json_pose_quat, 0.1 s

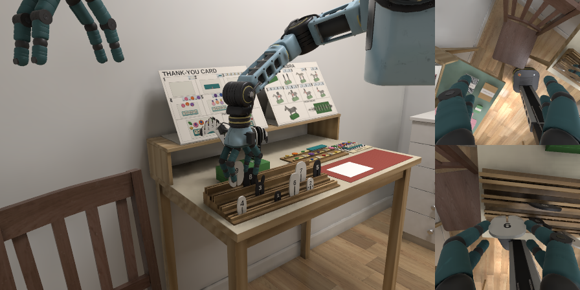R 430 -115 122, 0 1 -100, -42 -91 -1, 52, tips 19 -34 131, 19 34 132, -19 41 131, -19 -41 131. L 497 321 446, 0 0 -100, 0 -100 0, 112, tips 19 66 131, 19 -66 131, -19 -66 131, -19 66 131. Base. Camera 107 634 427, 45 -85 -26, -89 -45 -4
{"right": {"position": [0.430, -0.115, 0.122], "rotation": [0.004, -0.976, 0.217, 0.001], "gripper": 0.052, "thumb": [0.019, -0.034, 0.131], "index": [0.019, 0.034, 0.132], "middle": [-0.019, 0.041, 0.131], "ring": [-0.019, -0.041, 0.131]}, "left": {"position": [0.497, 0.321, 0.446], "rotation": [0.001, 1.000, 0.000, -0.001], "gripper": 0.112, "thumb": [0.019, 0.066, 0.131], "index": [0.019, -0.066, 0.131], "middle": [-0.019, -0.066, 0.131], "ring": [-0.019, 0.066, 0.131]}, "base": [0.000, 0.000, 0.000]}

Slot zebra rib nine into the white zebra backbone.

{"right": {"position": [0.453, -0.174, 0.163], "rotation": [-0.001, -0.999, 0.037, 0.003], "gripper": 0.038, "thumb": [0.019, -0.030, 0.130], "index": [0.019, 0.026, 0.131]}, "left": {"rotation": [0.000, 1.000, 0.000, -0.001]}}
